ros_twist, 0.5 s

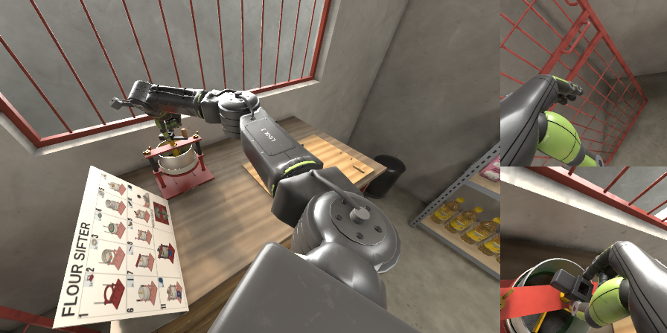R 676 -399 248, 0 0 -100, 60 -80 0, 12, tips 15 27 124, 15 65 125, 7 44 63, -10 42 56, -22 41 51. L 375 345 415, 1 0 -100, -98 -17 -1, 96, tips 15 12 123, 21 -106 124, 4 -106 125, -13 -107 122, -28 -104 102. Base. Head -56 42. Camera 71 -68 641, 42 -61 -67, -82 -57 0

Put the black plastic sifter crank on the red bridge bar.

right_twist: {linear: {x: 0.001, y: -0.002, z: -0.010}, angular: {x: -0.01, y: -0.01, z: 0.03}}
right_gripper: {position: 0.000}
right_thumb: {thumb_x: 0.000, thumb_y: 0.000, thumb_z: 0.000}
right_index: {index_x: 0.000, index_y: 0.000, index_z: 0.000}
right_middle: {middle_x: 0.000, middle_y: 0.000, middle_z: 0.000}
right_ring: {ring_x: 0.000, ring_y: 0.000, ring_z: 0.000}
right_little: {little_x: 0.000, little_y: 0.000, little_z: 0.000}
left_twist: {linear: {x: 0.000, y: 0.000, z: 0.000}, angular: {x: 0.00, y: 0.00, z: 0.00}}
left_gripper: {position: 0.096}
left_thumb: {thumb_x: 0.000, thumb_y: 0.000, thumb_z: 0.000}
left_index: {index_x: 0.000, index_y: 0.000, index_z: 0.000}
left_middle: {middle_x: 0.000, middle_y: 0.000, middle_z: 0.000}
left_ring: {ring_x: 0.000, ring_y: 0.000, ring_z: 0.000}
left_little: {little_x: 0.000, little_y: 0.000, little_z: 0.000}
cmd_vel: {linear: {x: 0.000, y: 0.000}, angular: {z: 0.000}}
head: {pan: 0.00, tilt: 0.00}
